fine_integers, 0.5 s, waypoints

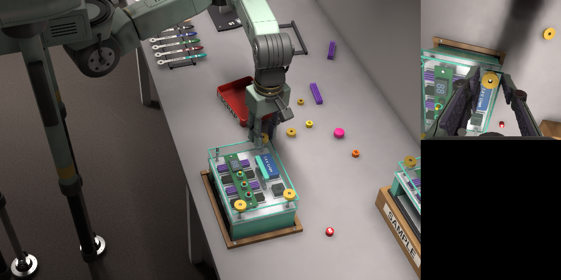R 563 -293 127, 0 0 -100, 98 20 0, 33. Base. Camera 164 -1179 1135, 20 65 -73, 96 -29 0
56251,-29306,12712,-19875,-24326,-37,3301,0,0,0

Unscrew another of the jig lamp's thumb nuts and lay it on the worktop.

56191,-29316,12744,-29500,-10766,-20,3301,1,-1,0
